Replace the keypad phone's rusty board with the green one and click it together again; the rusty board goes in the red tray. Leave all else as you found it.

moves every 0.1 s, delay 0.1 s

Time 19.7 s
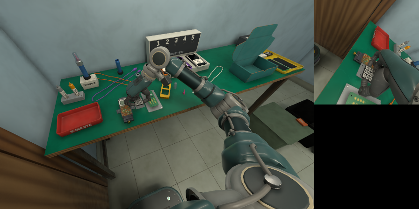C550 R480602337500600500407500464022t517521607i517571608m506545564r490542558l478541552e566590318

R553499512
R553500512
R553500513
R549506512500501499500
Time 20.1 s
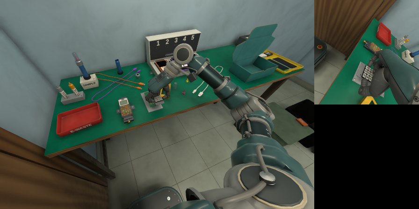C550 R502602342500600500407500464022t517521607i517571608m506545564r490542558l478541552e581586311

R540514509
R527521506
R513520503
R504515500
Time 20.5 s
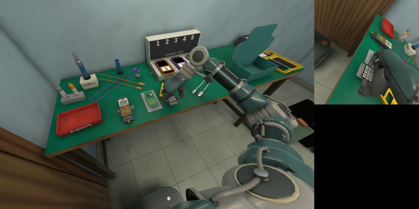C550 R516609346500600500406500465022t517521607i517571608m506545564r490542558l478541552e592584302

hold
hold
hold
R500505499500499500500
R500509500499499500500
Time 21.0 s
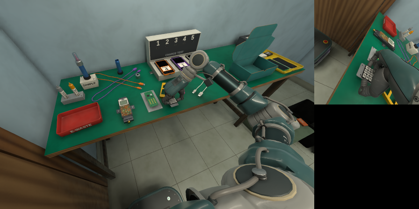C550 R517611346500600500407500465022t517521607i517571608m506545564r490542558l478541552e593585302

R499511500
R499509499t500503499i501496499r500501499
Rt500501500i500499500r500501500
R500501499t500499500i500501500r500499500
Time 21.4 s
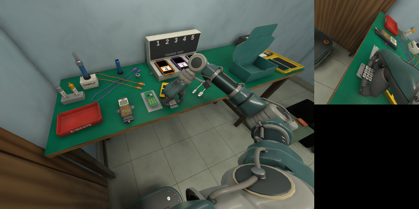C550 R517615346500600498407500464022t517521607i517571608m506545564r490542558l478541552e592586301

Rt500498500r500499500
Rt500497500i500503500
Rt500497500
Rt499495501i499507500m500500502r500500501l500499501
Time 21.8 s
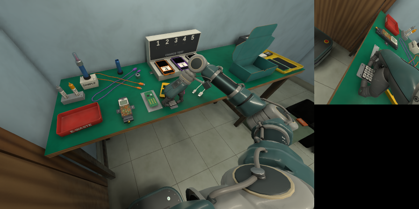C550 R517615346500600499407500464025t517519607i517573608m506545564r490541558l478541552e592586301

Rt499497500i499507499m500499505r500498503l501498503
Ri499507499m500500506r500499506l500499502
Ri500502499m500500506l500500502
Ri500499500m500499505l500500502
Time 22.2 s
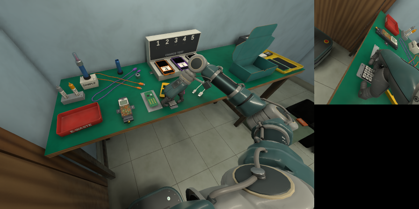C550 R517615346500600499407500464032t516515607i516580607m506544569r490540562l478540555e592586301

Rr500500502
Rr500500502l500500502
Ri500499500m500500501r500500502
Rl500500502
hold
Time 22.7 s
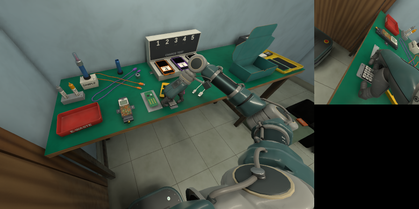C550 R517615346500600499407500464030t516515607i516578607m506543574r490540566l478540558e592586301

R499496499l501500501
R499488499
R494477498l501499501
R485467498e490492514
R471469498
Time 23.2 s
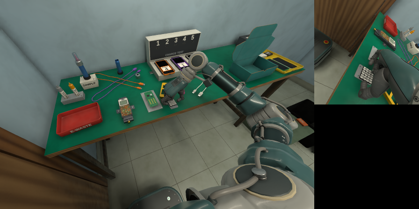C550 R515609346500600499407500464030t516515607i516578607m506543574r490540566l479539559e590584304

R457480499
R448492499
R445498499
R445499498501500501500
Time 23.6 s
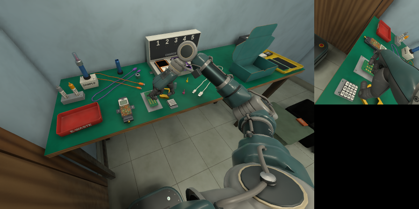C550 R498602346501600499407500464030t516515607i516578607m506543574r490540566l479539560e576586314

R445500498
R445500498
R445500499
R446500499
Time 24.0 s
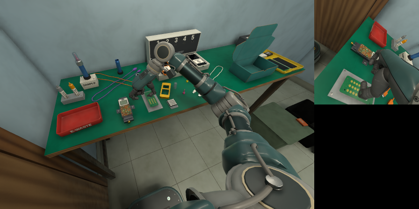C550 R479602346500600499407500463030t516515607i516578607m506543574r490540566l479539560e564588319

R450502499
R460506498501500500500
R474509498
R487509498
